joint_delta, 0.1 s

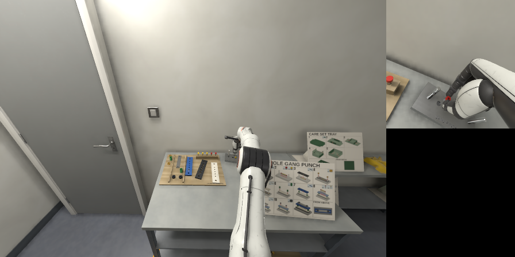R joints 34 51 59 -4 38 -18, 769 -440 83, 1 0 -100, 87 -49 1, 0, tips 21 52 177, 23 82 178, 9 64 92, -15 60 81, -31 59 74. Torso joints 510. Base. Camera 30 129 756, 85 -24 -46, -27 -96 0

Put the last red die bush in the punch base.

R498511524513451513500t501507497i501495498m500500500r500500500l501499500 B500500500
